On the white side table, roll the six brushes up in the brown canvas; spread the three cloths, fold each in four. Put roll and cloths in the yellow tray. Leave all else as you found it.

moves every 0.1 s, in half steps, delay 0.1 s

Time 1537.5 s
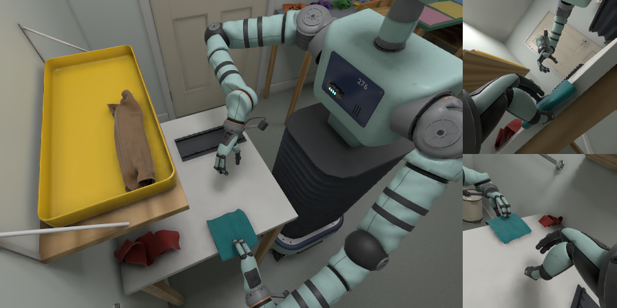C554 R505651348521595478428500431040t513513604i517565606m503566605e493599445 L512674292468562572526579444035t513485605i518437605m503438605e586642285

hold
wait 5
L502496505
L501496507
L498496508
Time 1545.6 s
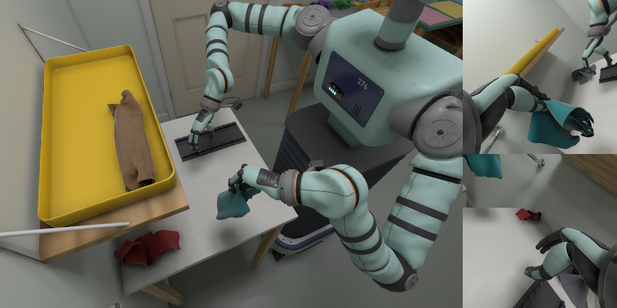C554 R483646366509597479429492431040t513513604i517565606m503566605e497589464 L507609309456589514585547474000t511468606i522460605m501459607e590634273

L486414529500474500500e421420492
L486414529502474501500e423412497
L487416527502474501500e429410503
L488418523499476502500e437408509
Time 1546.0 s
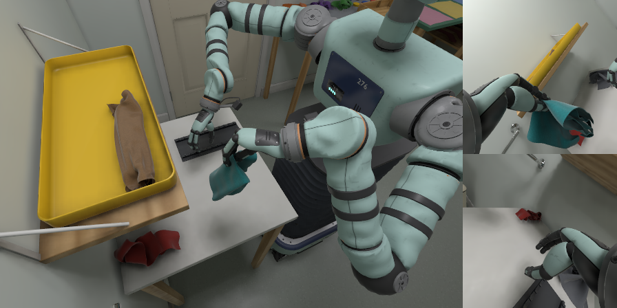C554 R483646366509597479429492431040t513513604i517565606m503566605e497589464 L503591315454589504588546493000t511468606i522460605m501458607e573616270

L487420521499478502500e447410512
L484420514498478504500e454412517
L479418510498478504500e460414522
L470416505500478504500e463420529
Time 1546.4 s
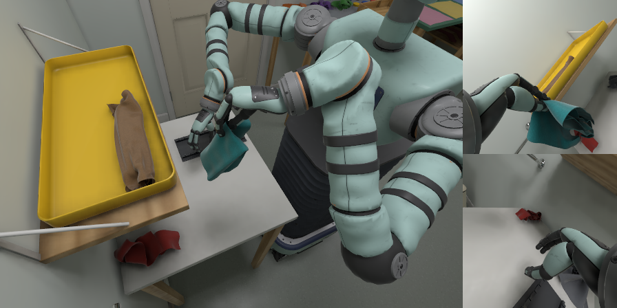C554 R483646366509597479429492431040t513513604i517565606m503566605e497589464 L499573319453588495588547508000t511468606i522460605m501458607e561596273

L462416499499478506500e464430536
L457420496499480506500
L453430492499484506500
L452448489498486508500
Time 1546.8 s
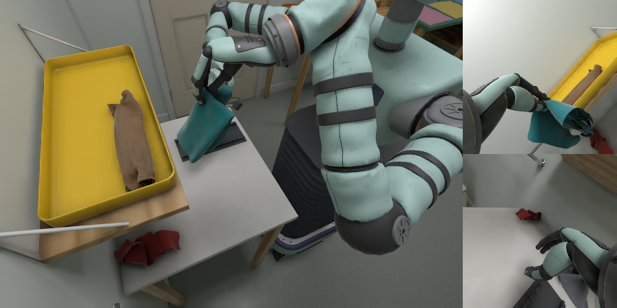C554 R483646366509597479429492431040t513513604i517565606m503566605e497589464 L491555319452587486584550523000t511467606i522460605m501458607e553579280

L453466486498488508500
L451484482499492506500
L447496480501496507500
L442502478500496509500
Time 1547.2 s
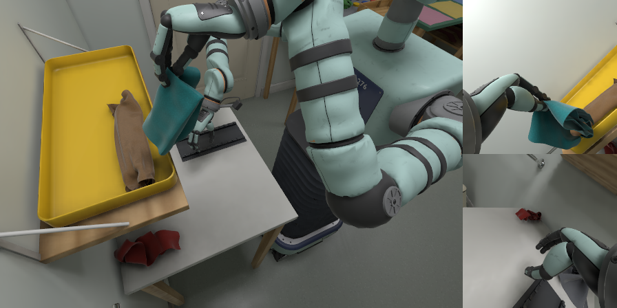C554 R483646366509597479429492431040t513513604i517565606m503566605e497589464 L479547316450585481579553530000t511467606i522460605m501458607e550573286

L437504473497496510500
L435506474496498509500
L431506472497498510500
L430506470497498510500
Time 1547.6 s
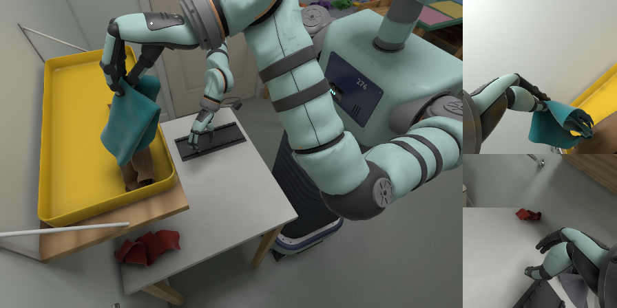C554 R483646366509597479429492431040t513513604i517565606m503566605e497589464 L465548311447582479576557532000t511467606i522460605m501458607e548573289

L432508471496498509500
L436508472496498509500
L440506472495500511500
L446508478496500509500
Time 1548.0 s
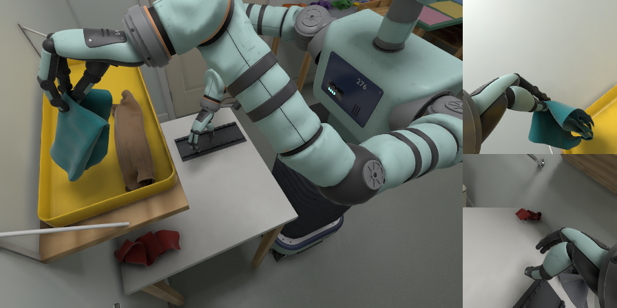C554 R483646366509597479428492431040t513513604i517565606m503566605e497589464 L449549305443579476572562532000t511467606i522460605m501458607e546570294

L454506479496500507500
L464506482496500507500
L476504486
L488504492
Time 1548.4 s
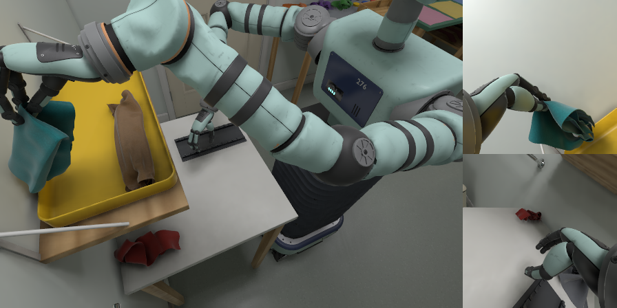C554 R483646366509597479429492431040t513513604i517565606m503566605e497589464 L438550300440575473568566531000t511467606i522460605m501458607e544567300

hold
hold
L505498498499500502500
hold
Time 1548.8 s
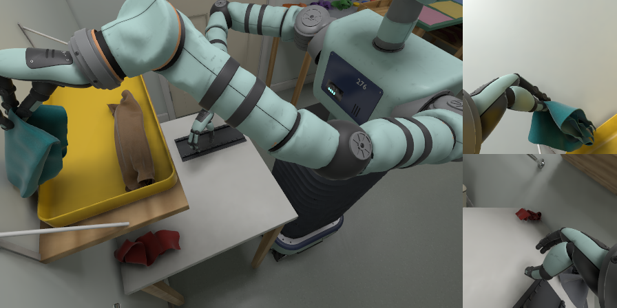C554 R483646366509597479429492431040t513513604i517565606m503566605e497589464 L436551299439574473568567530000t511467606i522460605m501458607e543567301

hold
hold
hold
L505498498
R504498497 L506498496
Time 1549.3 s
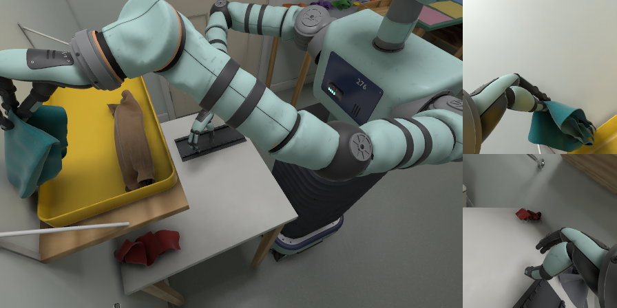C554 R483646366509597479429492431040t513513604i517565606m503566605e497589464 L435551299439574473568567530000t511467606i522460605m501458607e543567301

hold
hold
hold
R501482503501498503500
R499466506499498506500
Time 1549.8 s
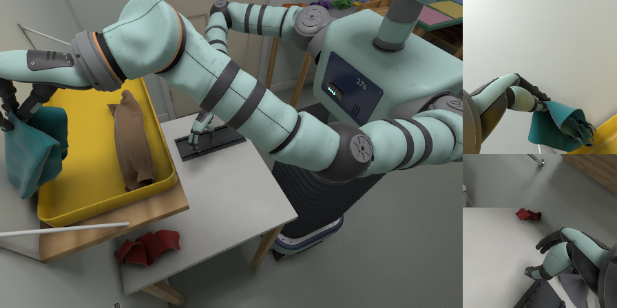C554 R483647365509597479429492431040t513513604i517565606m503566605e497589464 L436551299439574473568567530000t511467606i522460605m501458607e543568301

R498454508496496507500
R497446510496494507500
R496438512496494507500
R494430513496494509500
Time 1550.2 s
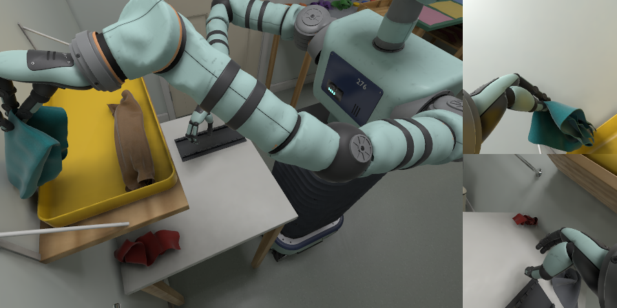C554 R482638367505597477431487429040t513513604i517565606m503566605e498584467 L436551299439574473568567530000t511467606i522460605m501458607e543568301

R494424513496494509500e514452516
R492420512496492509500
R491416513496492509500
R491416513496492509500
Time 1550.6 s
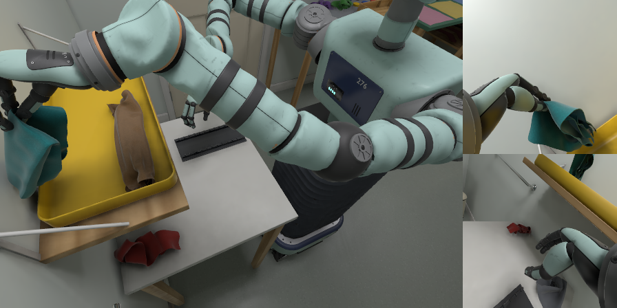C554 R480621370499597474436480426040t513513604i517565606m503566605e502574472 L436551299439574473568567530000t511467606i522460605m501458607e544567301

R492416512496490512500
R490416511496490512500
R491420509496492509500
R492424507496492507500
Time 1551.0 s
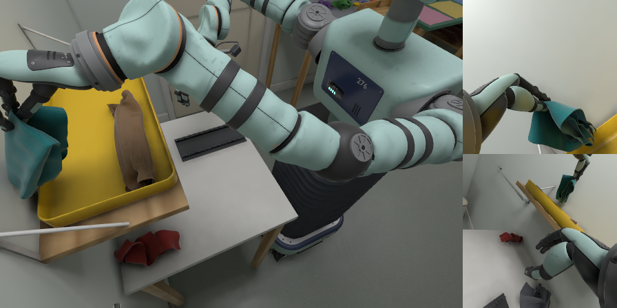C554 R477603373494595471443472422040t513513604i517565606m503566605e507566477 L436551299439574473568567530000t511467606i522460605m501458607e544567301

R488424505498492508500
R487420504498492508500
R484418501498492508500
R480418499497490510500
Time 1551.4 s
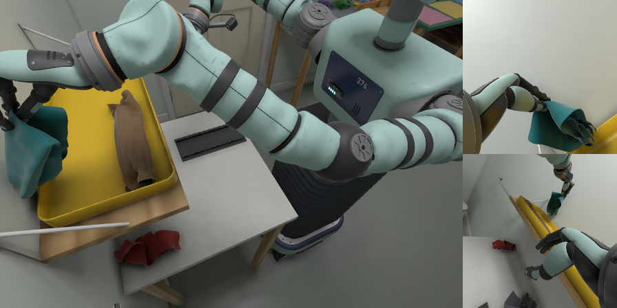C554 R474586375490594468450468420040t513513604i517565606m503566605e509561478 L436551299439574473568567530000t511467606i522460605m501458607e544567301

R477420497499490511500
R474426494500492509500
R471442490499492506500
R470456488499492506500
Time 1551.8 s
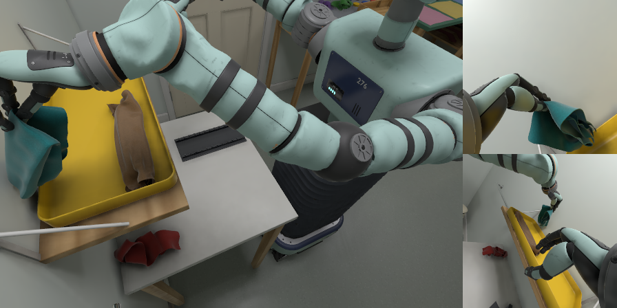C554 R468569374486593467458464417040t513513604i517565606m503566605e507558474 L436551299439574473568567530000t511467606i522460605m501458607e544567301

R465468485500492504500
R457478479498490504500e476502459
R447484471498490504500
R438486467498490504500
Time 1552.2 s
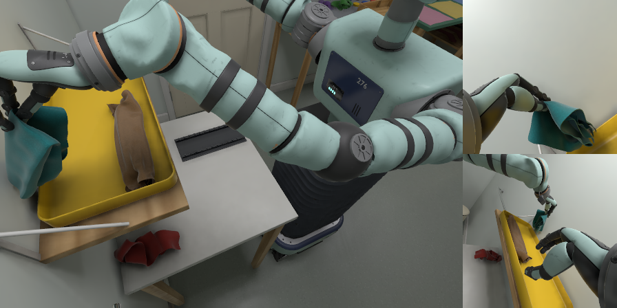C554 R459562371486593465466462414040t513513604i517565606m503566605e503558467 L436551299439574473568567530000t511467606i522460605m501458607e544568301

R433484464496490503500
R433488464497490501500
R436490466497492501500
R442492469499494502500
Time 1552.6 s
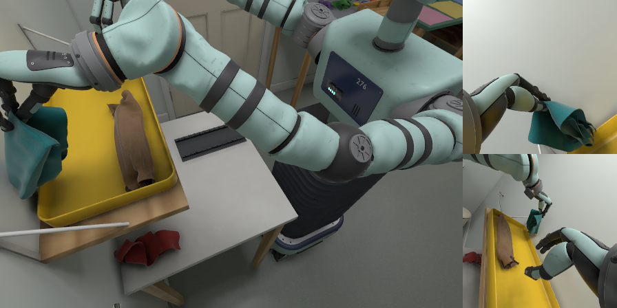C554 R444560363489592462474461412040t513513604i517565606m503566605e496560451 L436551299439574473568567530000t511467606i522460605m501458607e543568300

R455492473499496502500
R470496480499496502500
R485496490
R499496497499502502500
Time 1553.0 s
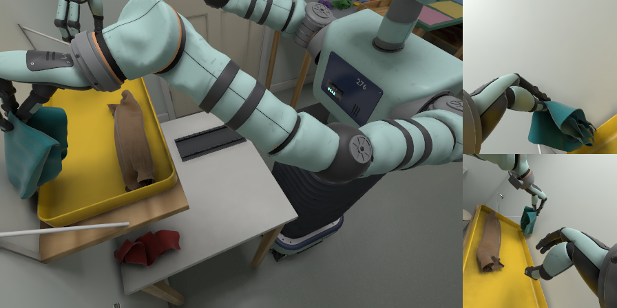C554 R433559358491592461478460411040t513513604i517565606m503566605e493560433 L436551299439574473568567530000t511467606i522460605m501458607e543568300

R504496500
hold
hold
hold
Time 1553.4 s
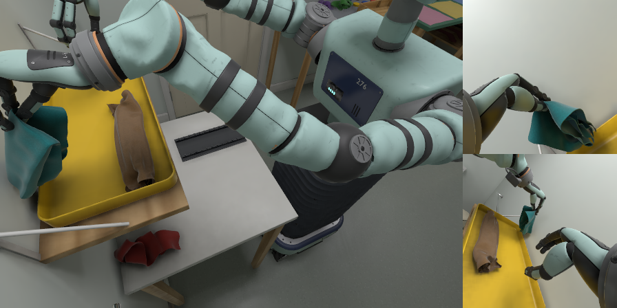C554 R432559357491591461478459411040t513513604i517565606m503566605e493559433 L436551299439574473568567530000t511467606i522460605m501458607e544568300

hold
R507498499
hold
hold
hold
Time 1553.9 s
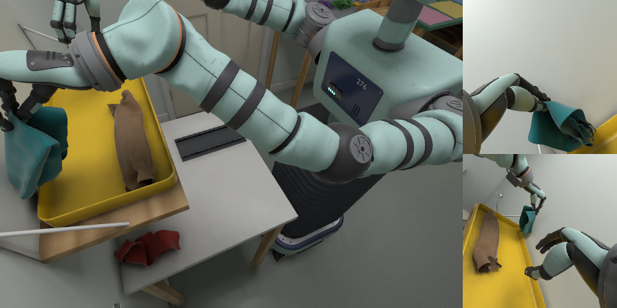C554 R432559357490591461478460411040t513513604i517565606m503566605e493560433 L436551299439574473568567530000t511467606i522460605m501458607e544568300

L505506498
L504514500499500502500
L503522499497500505500
L502526501497500505500e501520489
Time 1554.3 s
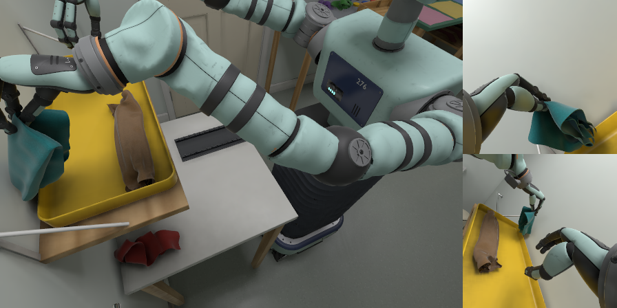C554 R432559357490591461478459411040t513513604i517565606m503566605e493560433 L436553299438574472567568530000t511467606i522460605m501458607e544569300

L502530501497500505500e501520489
L502532501
L503532499500500504500
L504528500
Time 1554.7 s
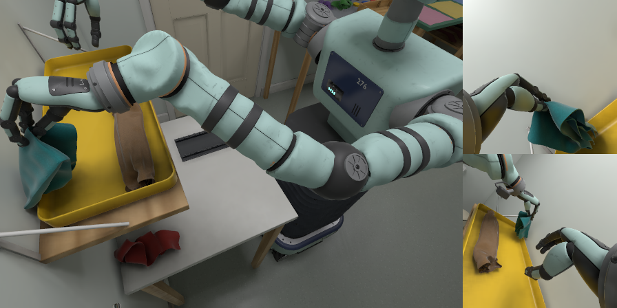C554 R432559357490591461478459411040t513513604i517565606m503566605e493560433 L435560299436571471565571529000t511467606i522460605m501458607e544574296

L506524501
L510522503
L516520504501500498500
L520520505502500496500
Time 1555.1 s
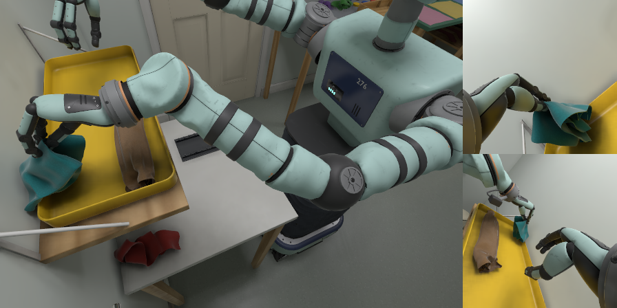C554 R432559357490591461478460411040t513513604i517565606m503566605e493560433 L435566300434570471563572529000t511467606i522460605m501458607e545580294

L521518506502500496500
L521520506502500496500
L521520508503500495500
L521520508504500493500
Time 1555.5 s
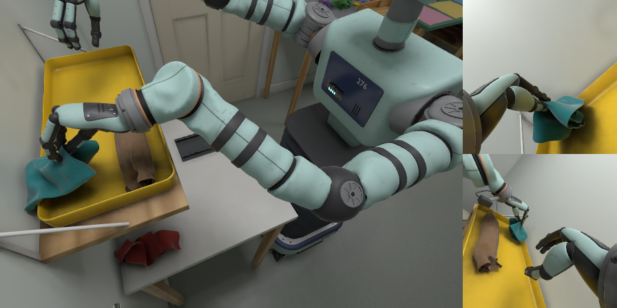C554 R432559357490591461478459411040t513513604i517565606m503566605e493560433 L439572301436572472565570529000t511467606i522460605m501458607e546584291

L521520508504500493500
L521520506503500490500e504506493
L523516507503500490500
L522514509505500489500
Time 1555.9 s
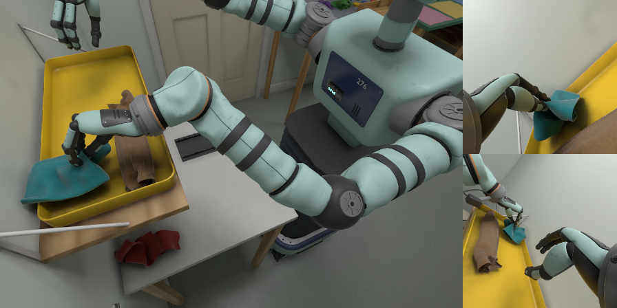C554 R432559357490591461478459411040t513513604i517565606m503566605e493560433 L443577303441576473569565531000t511467606i522460605m501458607e547587289

L521514508505500489500
L521514508506500487500
L519512507506500487500
L519508507506500487500
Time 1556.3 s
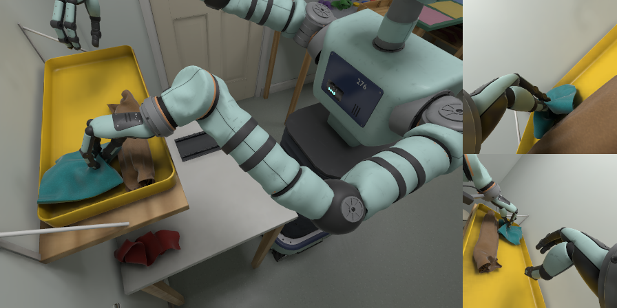C554 R432559357490591461478459411040t513513604i517565606m503566605e493560433 L448581305447582476574558533000t511467606i522460605m501458607e548589289

L515506505505500489500
L512504504504500493500
L508500502503500495500
hold
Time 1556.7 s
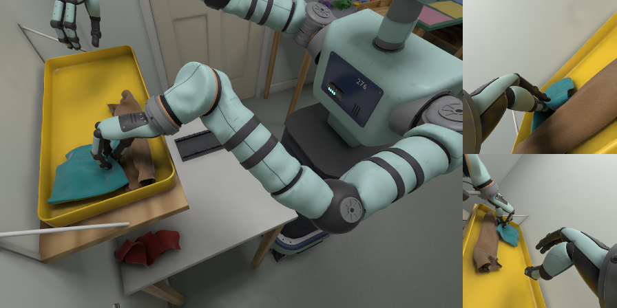C554 R432559357490591461478459411040t513513604i517565606m503566605e493560433 L450583306453586480579551535000t511467606i522460605m501458607e548590289

hold
hold
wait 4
L501488498
L501478498
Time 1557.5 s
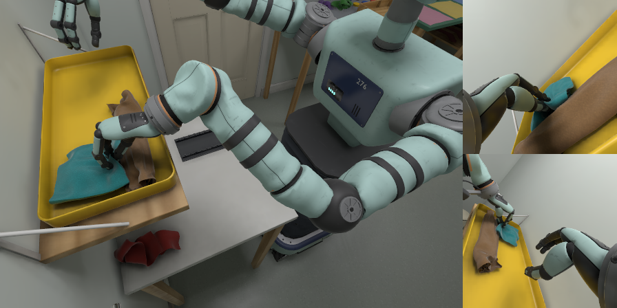C554 R432559357490591461478460411040t513513604i517565606m503566605e493560433 L451583306455587480579550535000t511467606i522460605m501458607e548590289

L501468498501500498500
L497462496502500496500
L495460497503500495500
L496458498503500495500
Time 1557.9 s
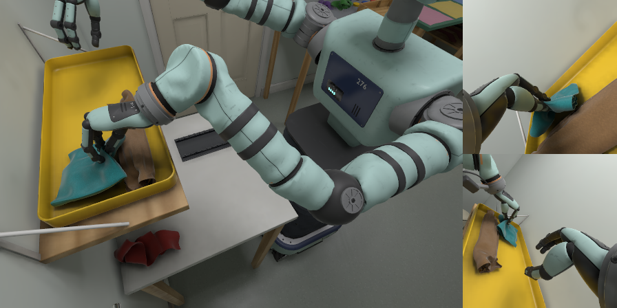C554 R432559357490591461478459411040t513513604i517565606m503566605e493560433 L449577306457588481580547536000t511467606i522460605m501458607e546585291

L497458496502500496500
L496458496500500496500
L494460495503500495500
L492462494503500495500
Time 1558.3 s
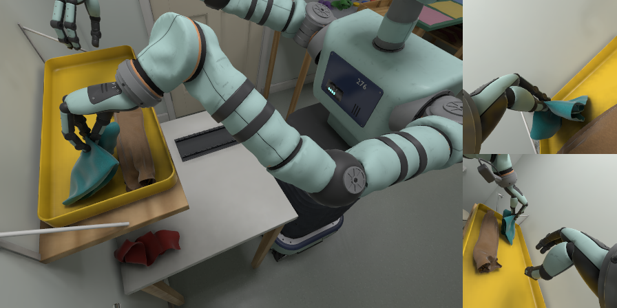C554 R432559357490591461478460411040t513513604i517565606m503566605e493560433 L448568305460590482582543536000t511467606i522460605m501458607e544577295

L490462493503498495500
L488462492503498495500
L487464494503500495500
L490466493503500495500
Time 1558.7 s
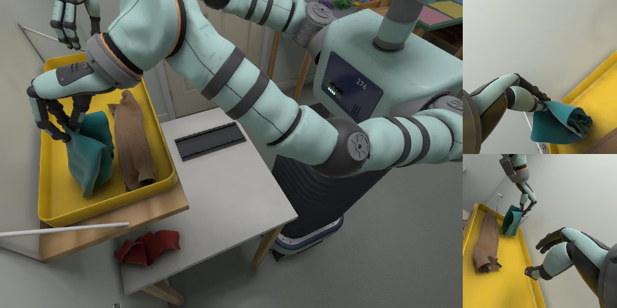C554 R432559357490591461478460411040t513513604i517565606m503566605e493560433 L444561303465593484584538538000t511467606i522460605m501458607e543567303

L492472494503500495500
L497480496
hold
hold
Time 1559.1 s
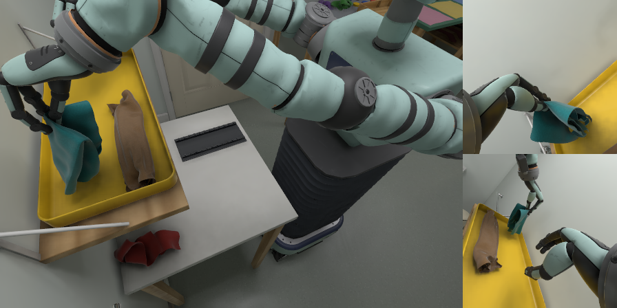C554 R432559357490591461478459411040t513513604i517565606m503566605e493560433 L442556303469594486586534538000t511467606i522460605m501458607e543554315

hold
hold
L508498497
hold
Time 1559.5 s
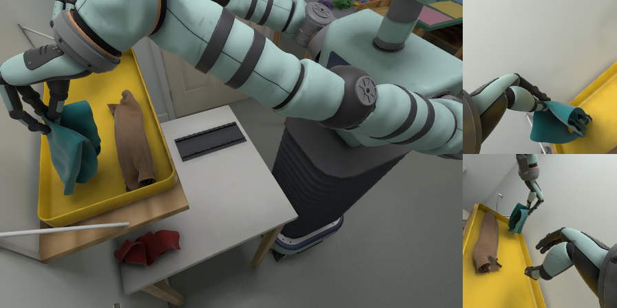C554 R432559357490591461478460411040t513513604i517565606m503566605e493560433 L441556302468594486586535538000t511467606i522460605m501458607e543554316

hold
hold
hold
R506498501 L518492504
R509496504 L529482510
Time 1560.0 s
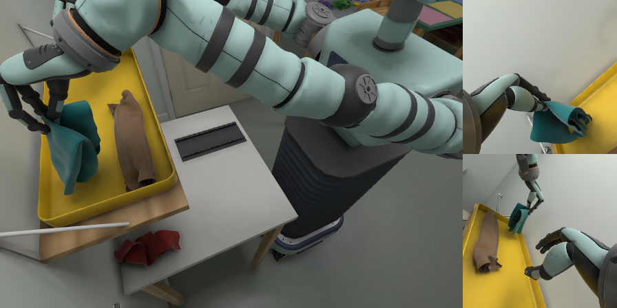C554 R432559357490591461478459411040t513513604i517565606m503566605e493560433 L441556302468594486586535538000t511467606i522460605m501458607e544554316

R511496505 L540476513501500498500
R510496507 L549476518
R511496510 L553480520
R512496508 L553484520
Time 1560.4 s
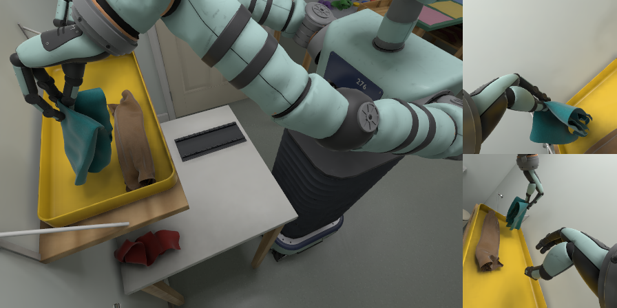C554 R433559359490591461478459411040t513513604i517565606m503566605e493560435 L448552306469594486586534538000t511467606i522460605m501458607e544559307

R511498505 L553490520e506518470
R511498505 L555496519502500496500
R512496504 L560498523504500491500
R512496504 L565500526504500488500
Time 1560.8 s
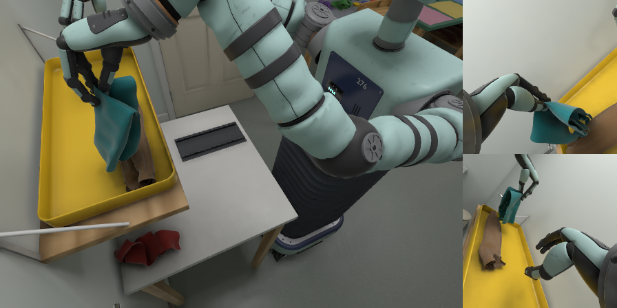C554 R435559360490591461478459411040t513513604i517565606m503566605e493560439 L459550310469594486586534538000t511467606i522460605m501458607e545564299

R511496505 L566500529504500488500
R511498505 L564500528506500487500
R512498504 L561500526506500487500e504498491
R512496504 L557502524504500487500e516480477
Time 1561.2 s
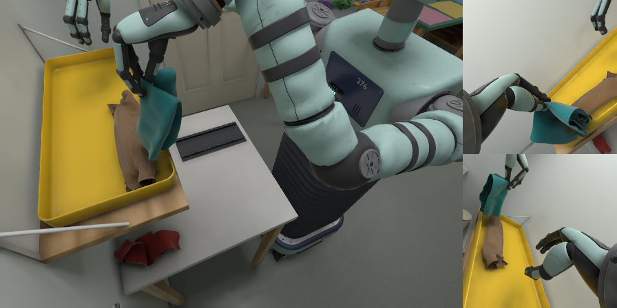C554 R436559361490591461478459411040t513513604i517565606m503566605e494561441 L473551316476596489588527539000t511467606i522460605m501458607e545568297

R512496504 L551504519504500488500e522468469
R512496504 L544504515504498491500e524470470
R512498504 L537514512504500491500e523474471
R510496503 L530524511504500493500e520484474
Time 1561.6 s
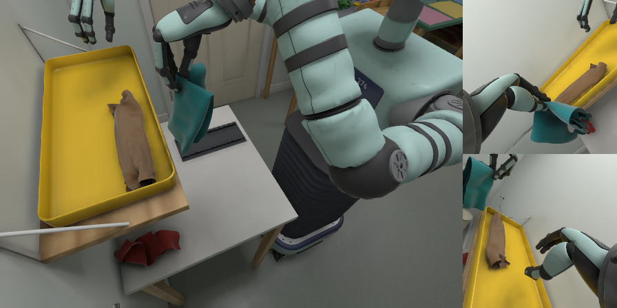C554 R438559362490591461478459411040t513513604i517565606m503566605e494561443 L483553321482598492589519540000t511467606i522460605m501458607e549562291

R507496504e502496501 L527534509503500495500e518496473
R508498502 L523542507503500495500e518500473
L517536506
R506498501 L512528504
